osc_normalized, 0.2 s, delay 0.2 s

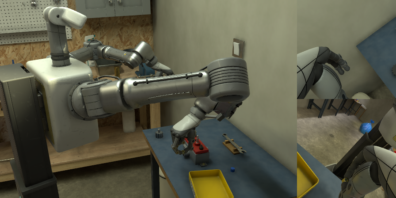R 377 -288 90, -6 1 -100, -98 18 6, 1, tips 18 38 122, 19 62 124, 7 49 68, -11 47 60. L 605 126 183, 0 0 -100, -95 31 0, 67, tips 12 -9 134, 26 -92 136, 6 -93 136, -11 -44 71. Base. Camera -232 -1016 692, 50 78 -37, 83 -55 -4

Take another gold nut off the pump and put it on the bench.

[0.002, -0.003, -0.176, -0.007, 0.009, 0.000, 1.00, 0.000, 0.000, 0.000, 0.000, 0.000, 0.000, 0.000, 0.000, 0.000, 0.000, 0.000, 0.000, 0.004, 0.002, -0.002, 0.000, 0.000, 0.000, -0.29, 0.000, 0.000, 0.000, 0.000, 0.000, 0.000, 0.000, 0.000, 0.000, 0.000, 0.000, 0.000, 0.000, 0.000, 0.000]
